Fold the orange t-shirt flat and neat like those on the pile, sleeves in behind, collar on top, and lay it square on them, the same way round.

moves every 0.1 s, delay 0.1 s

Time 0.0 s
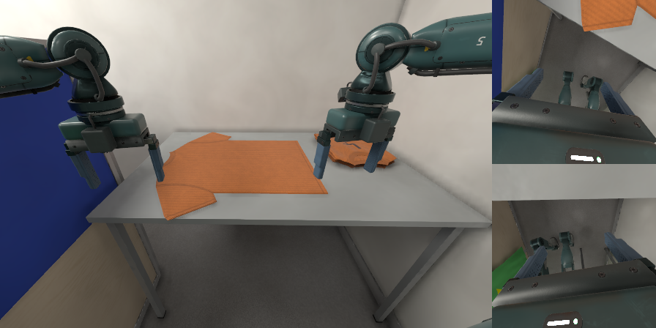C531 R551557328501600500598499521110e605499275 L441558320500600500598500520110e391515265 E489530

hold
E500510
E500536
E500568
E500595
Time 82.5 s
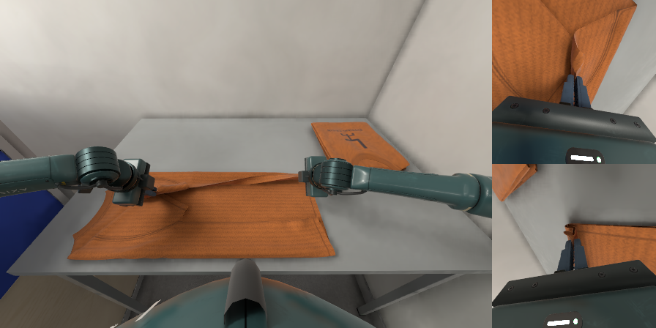C543 R548616353499575567501567425004e614558283 L429611332499590544498456590004e373541264 E500542

R500501498 L500503493
R500501498 L500503492499500500500
R501502497 L500504492498500500500
L500504492498500500500
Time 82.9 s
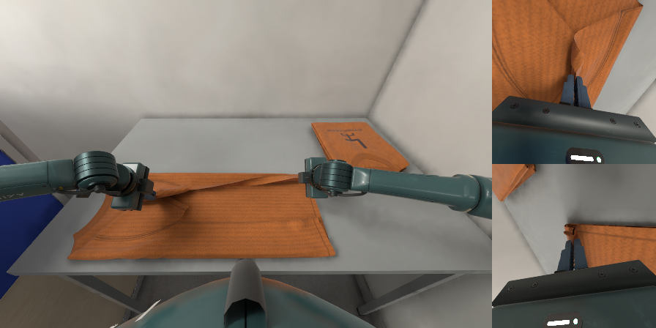C543 R549616352499575567501567425004e614558282 L429613329500591542498458591004e372541262 E500542

R500501498 L500504492498500500500
R500501498 L500505492497500500500
R500501497 L500505493496500500500
R500501498 L500504494497500500500
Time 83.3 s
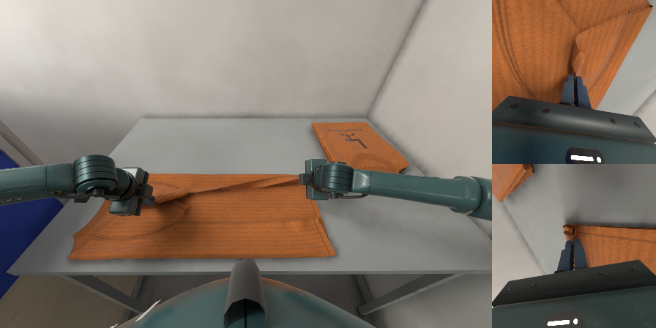C543 R549617351499575567501567425004e614558282 L429615325500593538498462593004e372542262 E500542

R500501498 L500504494497500500500
L500504495
R500501499 L500502497498500500500
L500501498
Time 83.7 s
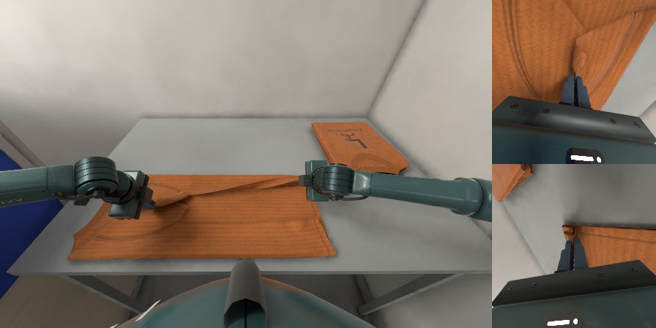C543 R549617350499575567501567425004e614559282 L429616324500594535498465594004e372542262 E500542

hold
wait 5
R500500499 L500500498
L500500497
R500500498 L500501495499500500500
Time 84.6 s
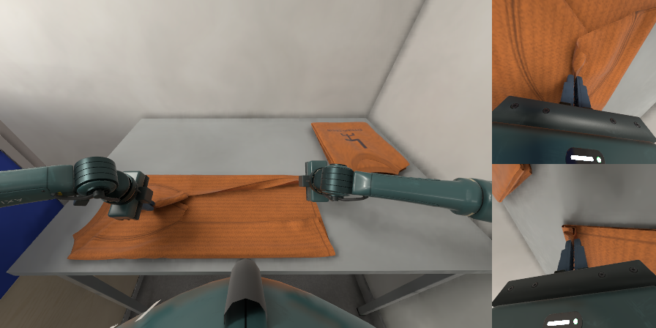C543 R549617350499575567501567425004e614559282 L429616323500594534498466594004e372542261 E500542

R500500497 L500501494
L500501495499500500500
R500501498500500500510 L500501496499500500510
R500501499500500500508 L500501498499500500508
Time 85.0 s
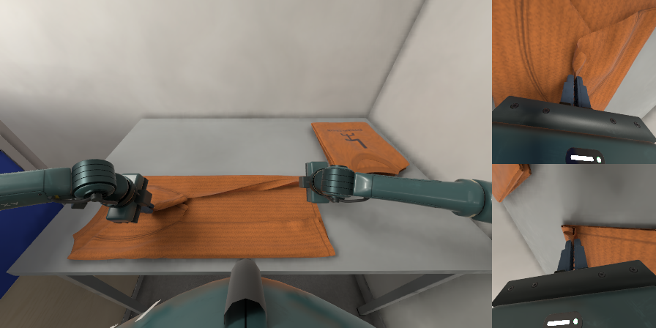C543 R549617349499575567501567425004e615559281 L429617321500594533498467594005e371542260 E500542

L500500499
hold
hold
hold
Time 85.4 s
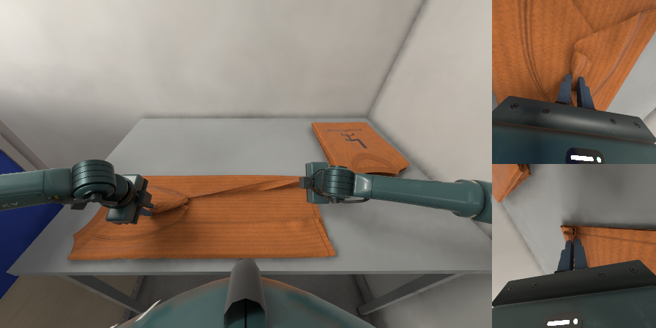C543 R549618349499575567501567425007e615559281 L429617320500595532498468595012e371542260 E500542

R500500500500500500510 L500500500500500500510
hold
hold
hold
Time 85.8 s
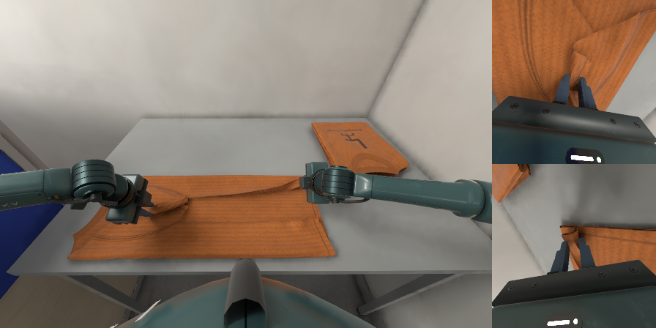C543 R549618349499575567501567425022e615559281 L429617320500595532498468595022e371542260 E500542

R500500500500500500508 L500500500500500500508
hold
hold
hold
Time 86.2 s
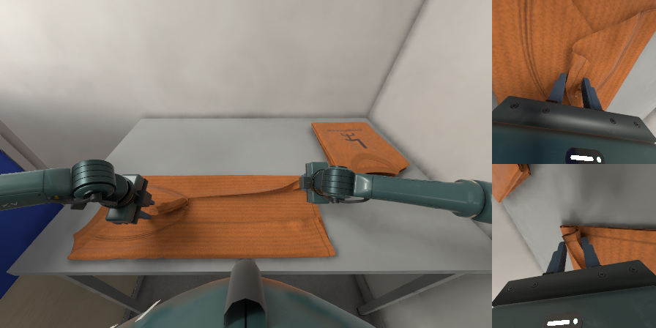C543 R549618349499575567501567425030e615559281 L429617320500595532498468595030e371542260 E500542

hold
hold
hold
hold
R500497497498500500500 L500494498498502501500
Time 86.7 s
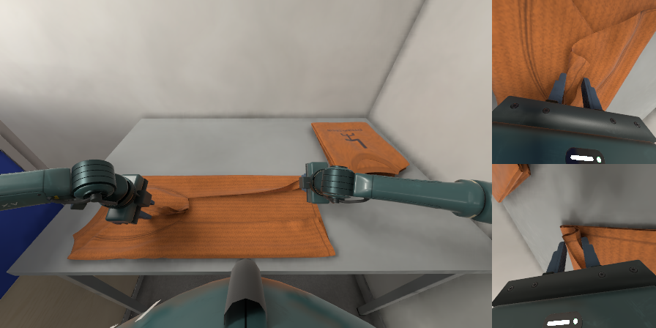C543 R549618349499575567501567425030e615559281 L429617320500595532498468595030e371542260 E500542

R500494494495500500500 L500489496496505502504
R500492494493500500500 L500487496495506502500
R500492494492500500500 L500487497494506502505
R500492495492500500500 L500488499494507502500e502490504
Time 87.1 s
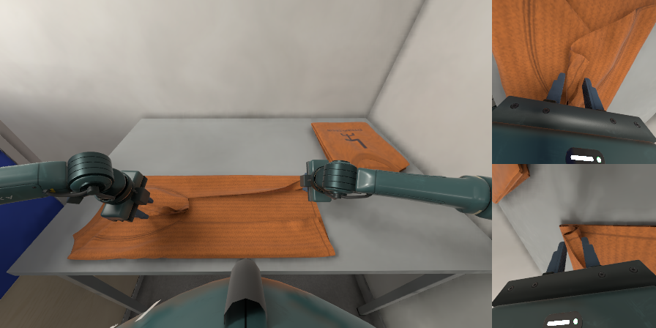C543 R549615347499580561501561420030e615556282 L429612319499596527506473596037e372540261 E500542

R500492495491500500500 L500489500494508502507
R500492497491500500500 L501492504494509501500
R500492500490500500496 L501493508495510501507
R500492503490500500500 L501493513496511502500
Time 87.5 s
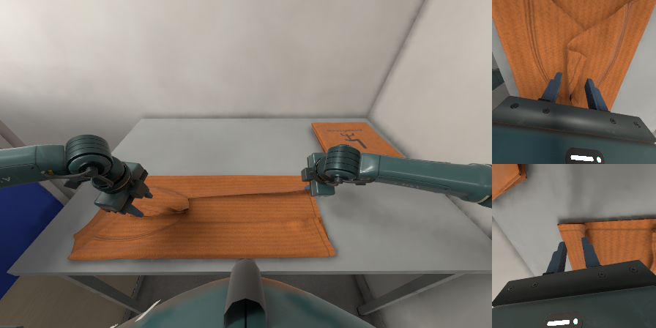C543 R549612345499587549501549413030e614553284 L429608320500598518519482597048e373537264 E500542

R500492504490500500497 L501494516496511502507
R500492506490500500500 L501496519495511502500
R500493508489500500497 L501497519495512502504
R500495509489500500500 L501499518496512501500
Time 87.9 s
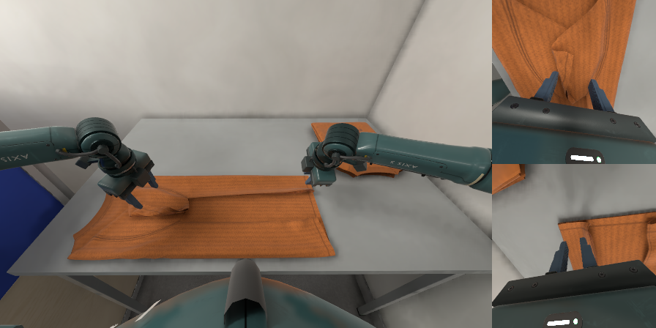C543 R549608347499593536501536407020e611550287 L430606327500599511535490593062e377535271 E500542

R500496509490500500494 L501500516496511501504
R499498508490500500500 L501501516497511501500
R500500508490500500495e486496512 L501501516498511501503
R500501509491500500500e487496511 L501502515498511500500
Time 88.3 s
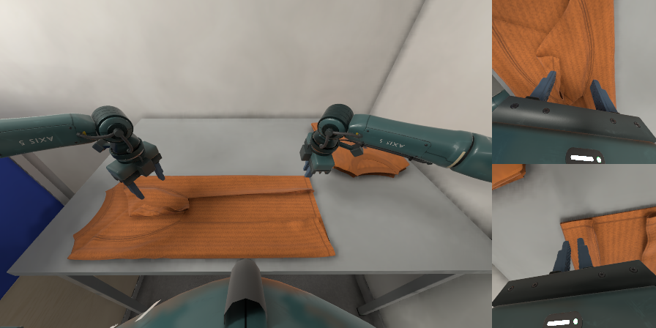C543 R548607351499598520501520402010e605549292 L430606334500600506551495586069e382535277 E500542

R500502510492500500500 L501502514497510500503e510500512
R500503509492500499500 L501503513497510501500e510497511
R500504509492500500491 L501503512498509501503
R500505508493500500500 L501504511499508500500
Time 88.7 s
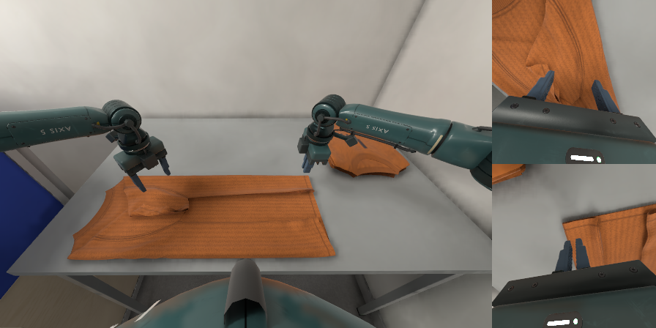C543 R548608355500600507501507400005e599548297 L431607340500600502564499577075e386535282 E500542

R500503508494500500500 L501503510499507500500
R500502504 L500502506499504500500
R500501501499500500500
hold
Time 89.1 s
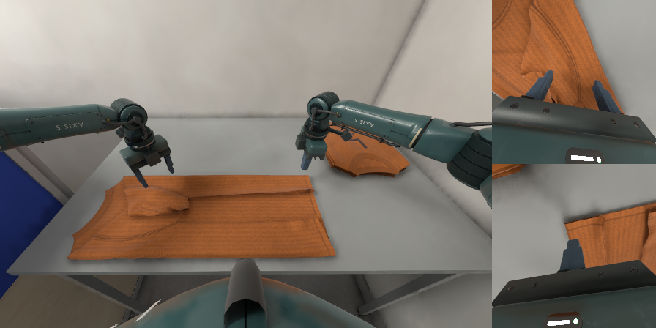C543 R548609357500600500501500400000e595548299 L431608343500600500570500572076e388535284 E500542

hold
R499504499 L500506500
R499507498 L500512499
R498509497 L500515499
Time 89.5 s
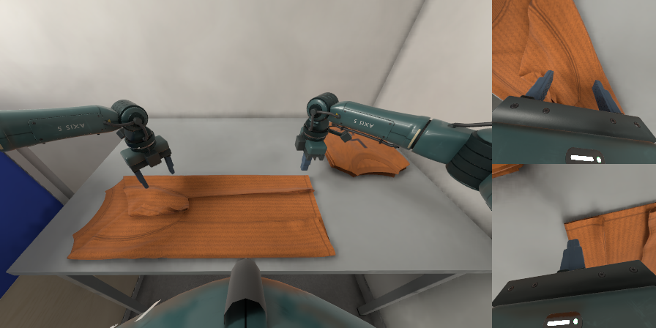C543 R548610357500600500501500400000e595549299 L431610343500600500570500572076e388536284 E500542

R498509496 L500514498
R498510495 L500514497
R498510494 L500514496
R498510494 L501512494
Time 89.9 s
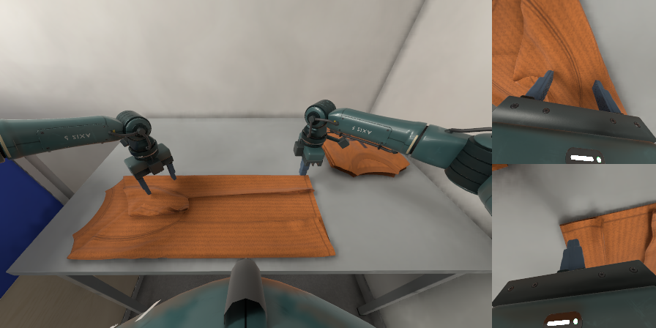C543 R547615355500600500501500400000e596551298 L431616342500600500570500572076e388539285 E500542

R498510493 L501510490
R497510491 L501507485
R498509490 L501504481
R499508488 L501501480
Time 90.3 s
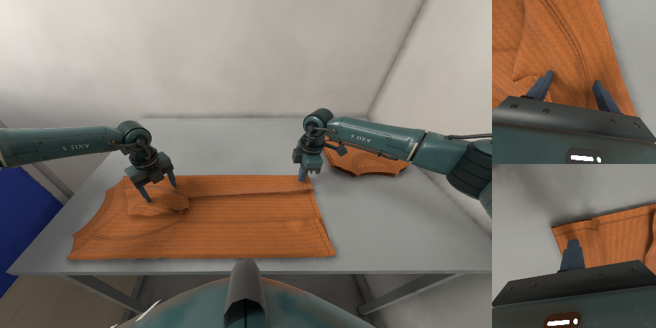C543 R546618352500600500501500400000e597552298 L431620337500600500570500572076e386540283 E500542

R499506487 L501500481
R499504486 L501500480
R500502486 L501500479
R501500486 L501500479
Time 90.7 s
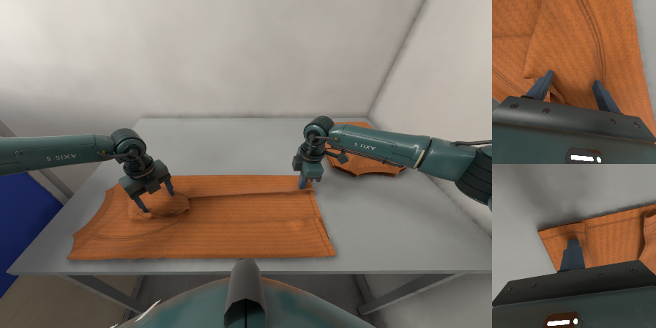C543 R546621345500600500501500400000e600554295 L432620327500600500570500572076e381540277 E500542

R500500486 L501501480
R500500486 L501501481e494496492
R500500486 L501500481e495497492
R500500486 L502500481
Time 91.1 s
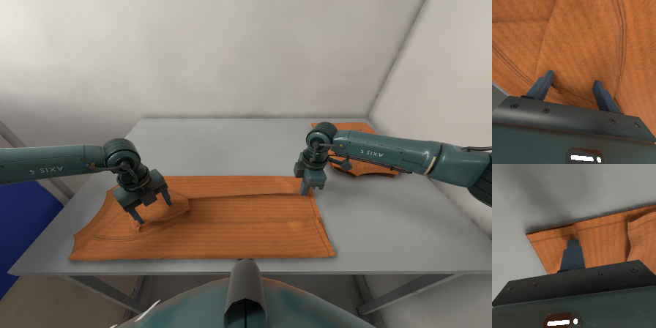C543 R546621339500600500501500400000e604554293 L432621319500600500570500572076e378540273 E500542

R500501486 L501500481
R499499488 L501499482
R500500487 L501501483
R500500488 L501501485
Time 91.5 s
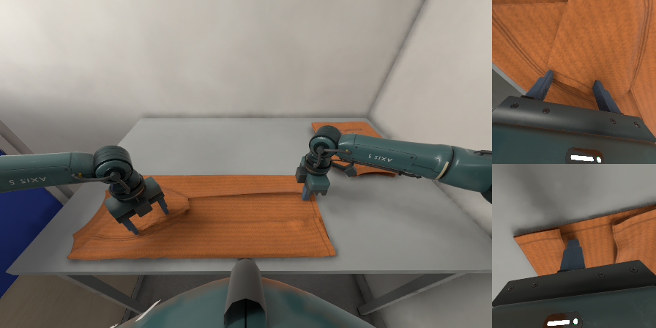C543 R546621334500600500501500400000e606553291 L433620312500600500570500572076e376539270 E500542

R500500489 L501500486
R500500490 L501500487
R500500491500501500510 L500499488500499500500
R500495491500504500500 L500496489500495500500
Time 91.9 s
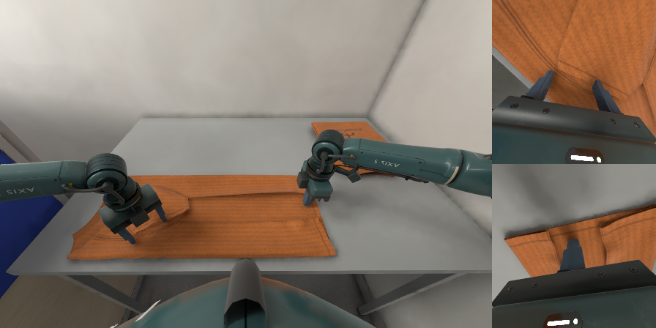C543 R546620329500600500501500400000e608553289 L433619305500600500569500572076e374540266 E500542

R500489490500509500518 L500491490500491500496
R500485494500512500500 L500488494500487500500
R500485498500513500508 L500486498500485500496
R498485500499514500500 L499486500499485500500
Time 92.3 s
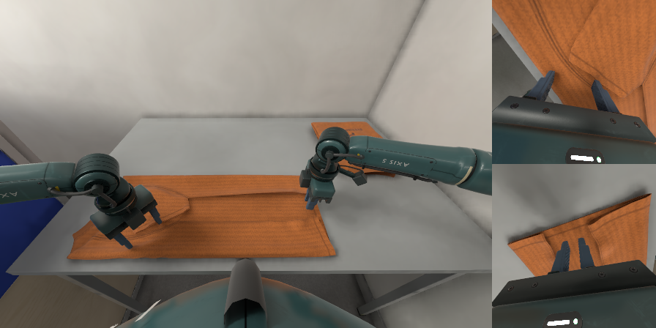C543 R546615326500600500485500401026e610552288 L433615302500600500555500583068e373539263 E500542

R498484500499515500508 L498485501500485500496
R497484501500514500500 L498485502500485500500e499494497
R496485502500514500506 L498485504500485500496e499492498
R495487503500513500500 L497487505500486500500
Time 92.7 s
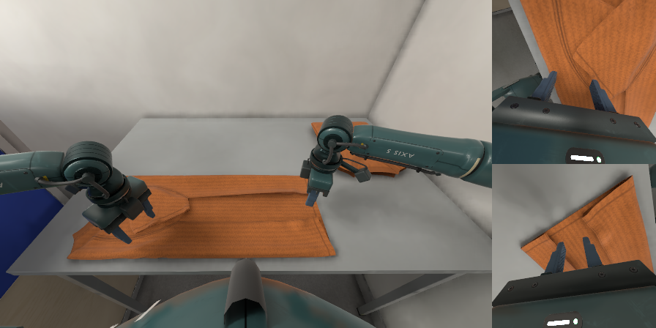C543 R545609327500600500464500407040e609549289 L433609303500600500535500594060e372537262 E500542

R496489503500511500500 L497489505500488500500
R498494501500506500500 L498493503
L499498502500498500500
R500500500 L500500501
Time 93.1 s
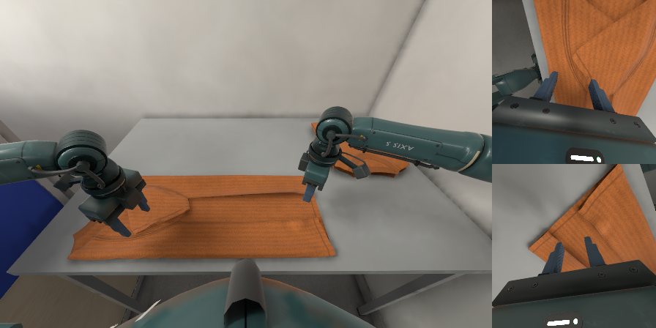C543 R544606327500600500454500411040e608548290 L432606305500600500524500597060e372537261 E500542

hold
hold
R500496500e500493500 L500496500e500495500
R500488500e500486500 L500488500e500488500
R500480500e500480500 L500480499e500480500
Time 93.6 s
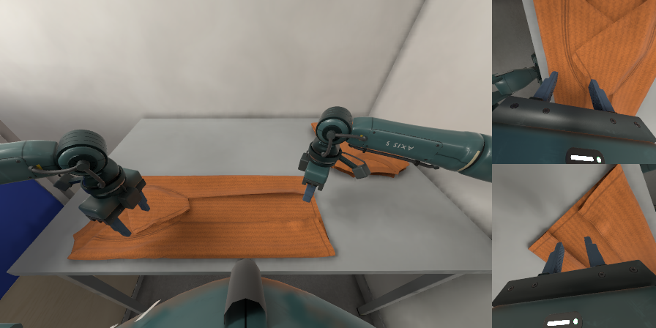C543 R544605327500600500454500411040e608547290 L432606305500600500524500597060e372536261 E500542

R500475500e500477500 L500476499e500477500
R500472500e500475500 L500472500e500476500
R500474500e500475500 L500473500e500476500
R500476500e500477500 L500476500e500477500
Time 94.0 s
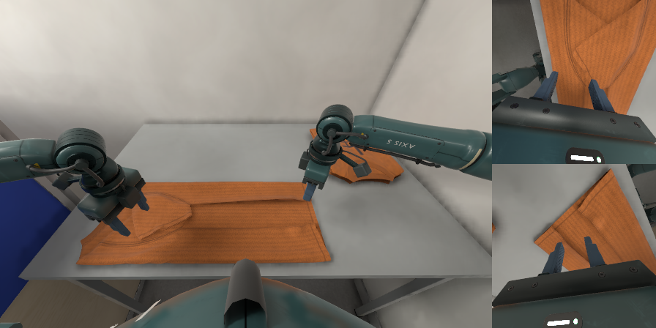C543 R544604328500600500454500411040e608546290 L432604305500600500524500597060e372535261 E500542

R500479500e500478500 L500479500e500478501
R500481500e500479500 L500481500e501478501
R500486500e500482500 L500487500e501481502
hold
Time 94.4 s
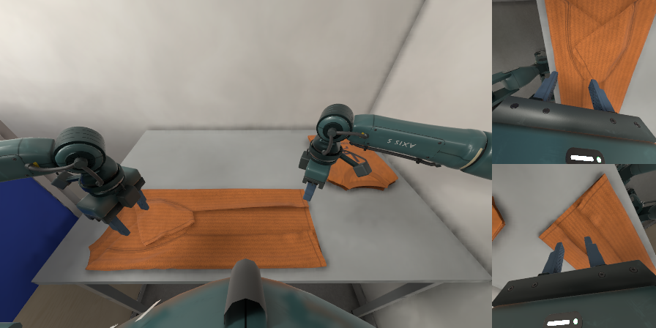C543 R544604328500600500454500411040e608547290 L432604305500600500524500597060e372536261 E500542

L500499500
L500500500
hold
hold
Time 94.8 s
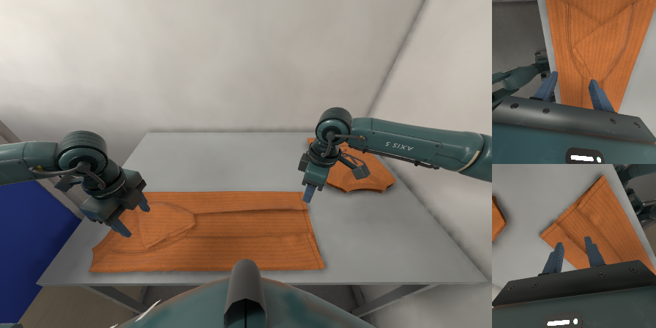C543 R544606327500600500454500411040e608548290 L432606305500600500524500597060e372537261 E500542

hold
B500496504
B499490510
B499482518
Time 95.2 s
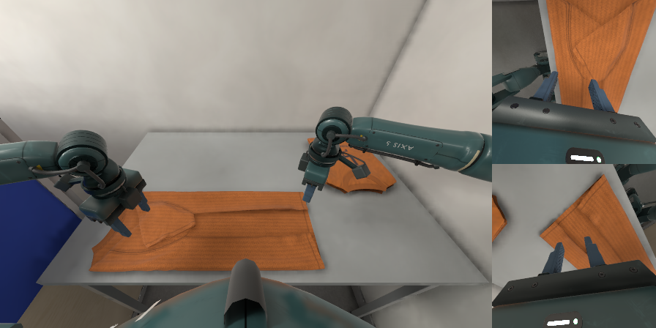C543 R544606327500600500454500411040e609548290 L432606305500600500524500597060e372537261 E500542

B498476524
B498471529
B498468531
B499467532
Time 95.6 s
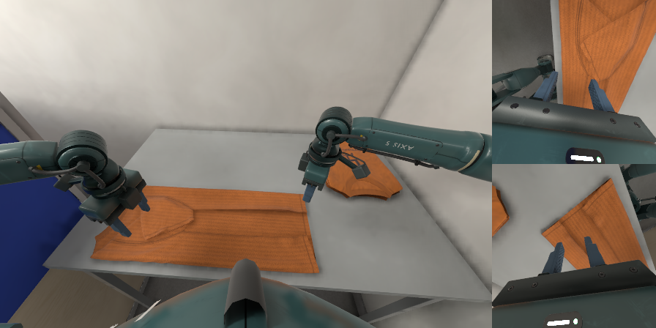C543 R544606328500600500454500411040e609548290 L432606305500600500524500597060e372537261 E500542

B498468532
B498470530
B498475525
B499481519
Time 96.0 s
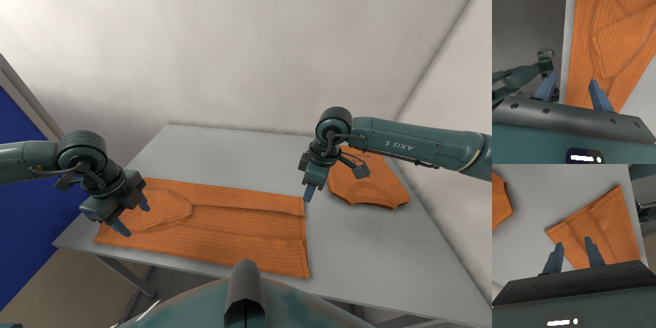C543 R544606328500600500454500411040e608548289 L432606305500600500524500597060e371537263 E500542

B500488512
hold
hold
hold
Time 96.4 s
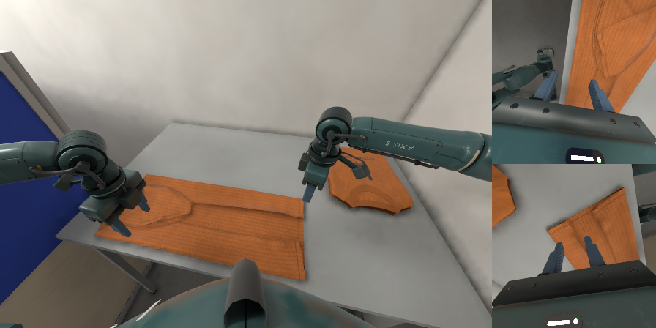C543 R544606327500600500454500411040e608548290 L432606305500600500524500597060e372537261 E500542

hold
hold
R500502502500502500500 L509501500500496500500
R500504505500505500500 L518502499500492500500
